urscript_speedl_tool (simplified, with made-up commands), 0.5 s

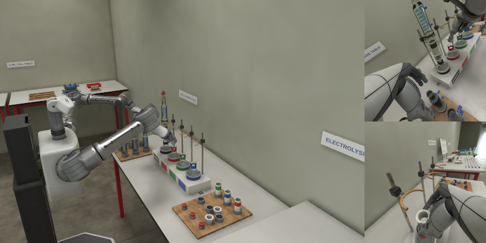R -74 719 1612, 49 77 41, 64 0 -77, 21, tips 14 23 134, 17 72 135, 7 48 68, -11 47 60. L -302 716 1845, 1 99 -13, -100 0 -3, 69, tips 12 -8 134, 26 -93 136, 7 -93 135, -11 -43 71. Base. Camera 924, -1 35 94, 100 2 0

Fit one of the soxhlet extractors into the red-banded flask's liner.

right: speedl(in_tool([-0.003, -0.014, 0.023, 0.00, 0.00, -0.02]), a=5)
right: rq_move(241)
right: set_thumb([0.000, 0.000, 0.000])
right: set_index([0.000, 0.000, 0.000])
right: set_middle([0.000, 0.000, 0.000])
right: set_ring([0.000, 0.000, 0.000])
left: speedl(in_tool([-0.146, 0.051, -0.024, -0.05, -0.17, 0.66]), a=5)
left: rq_move(85)
left: set_thumb([0.000, 0.000, 0.000])
left: set_index([0.000, 0.000, 0.000])
left: set_middle([0.000, 0.000, 0.000])
left: set_ring([0.000, 0.000, 0.000])
set_base([0.000, 0.000, 0.000])
